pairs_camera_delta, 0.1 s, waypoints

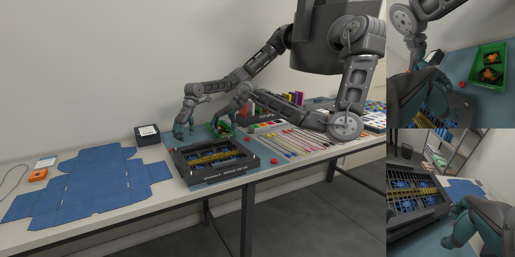R -31 35 1006, 7 92 39, -59 35 -72, 54, tips 15 12 125, 21 81 125, 4 81 125, -12 82 122. L 145 8 996, 7 92 38, 90 10 -42, 54, tips 15 -12 124, 21 -81 125, 4 -82 125, -12 -81 122. Base. Camera 1292, -6 -92 -38

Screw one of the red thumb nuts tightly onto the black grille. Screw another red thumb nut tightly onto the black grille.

R: position x=-11 y=+3 z=+9 rotation rx=+0.7 ry=+6.3 rz=+3.0 grip=+1 thumb thumb_x=+0 thumb_y=-1 thumb_z=+0 index index_x=+0 index_y=+0 index_z=+0 middle middle_x=+0 middle_y=+0 middle_z=+0 ring ring_x=+0 ring_y=+0 ring_z=+0 | L: position x=+7 y=-12 z=+25 rotation rx=-0.5 ry=-5.3 rz=-2.2 grip=+1 thumb thumb_x=+0 thumb_y=+0 thumb_z=+0 index index_x=+0 index_y=-1 index_z=+0 middle middle_x=+0 middle_y=+0 middle_z=+0 ring ring_x=+0 ring_y=+1 ring_z=+0 | base forward=+0 left=+0 turn_left=+0.0
